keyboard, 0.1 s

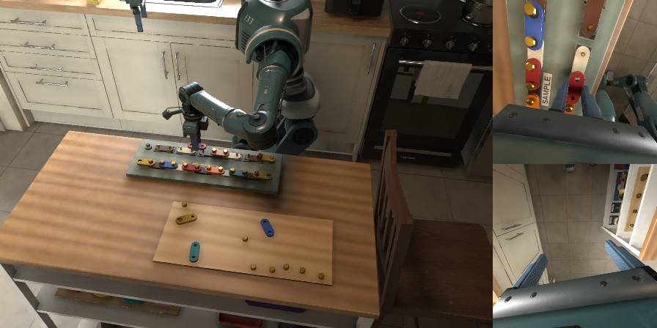R -406 775 1567, 0 100 0, 5 0 -100, 110. L -171 980 1083, 0 100 -1, 16 1 99, 25. Base. Camera 1043, 0 71 71, 100 0 0

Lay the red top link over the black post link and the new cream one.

L> f3 x25
